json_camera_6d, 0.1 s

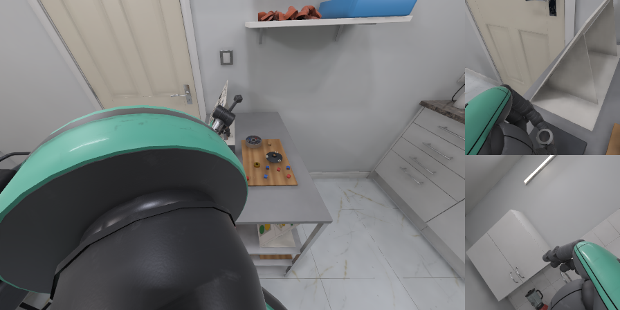R 551 -16 -120, 47 -61 64, 79 -3 -62, 96, tips 15 -12 123, 21 106 124, 4 106 125, -13 107 122, -28 104 102. L -33 -104 751, 34 43 84, 76 40 -51, 7, tips 15 -32 124, 15 -64 125, 7 -45 63, -10 -42 56, -22 -42 51. Base. Head 63 40. Camera 568, -3 -76 -65
{"right": {"position": [0.551, -0.016, -0.120], "rotation": [-0.396, -0.793, -0.463, 0.787, -0.034, -0.616], "gripper": 0.096, "thumb": [0.015, -0.012, 0.123], "index": [0.021, 0.106, 0.124], "middle": [0.004, 0.106, 0.125], "ring": [-0.013, 0.107, 0.122], "little": [-0.028, 0.104, 0.102]}, "left": {"position": [-0.033, -0.104, 0.751], "rotation": [0.557, -0.809, 0.187, 0.758, 0.403, -0.513], "gripper": 0.007, "thumb": [0.015, -0.032, 0.124], "index": [0.015, -0.064, 0.125], "middle": [0.007, -0.045, 0.063], "ring": [-0.010, -0.042, 0.056], "little": [-0.022, -0.042, 0.051]}, "base": [0.000, 0.000, 0.000], "head": [1.103, 0.690]}

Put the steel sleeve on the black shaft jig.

{"right": {"position": [0.552, -0.016, -0.120], "rotation": [-0.396, -0.793, -0.463, 0.786, -0.033, -0.617], "gripper": 0.096, "thumb": [0.015, -0.012, 0.123], "index": [0.021, 0.106, 0.124], "middle": [0.004, 0.106, 0.125], "ring": [-0.013, 0.107, 0.122], "little": [-0.028, 0.104, 0.102]}, "left": {"position": [-0.063, -0.092, 0.754], "rotation": [0.557, -0.809, 0.190, 0.760, 0.403, -0.510], "gripper": 0.000, "thumb": [0.016, -0.042, 0.121], "index": [0.017, -0.053, 0.122], "middle": [0.007, -0.045, 0.063], "ring": [-0.010, -0.042, 0.056], "little": [-0.022, -0.042, 0.051]}, "base": [0.000, 0.000, 0.000], "head": [1.103, 0.689]}
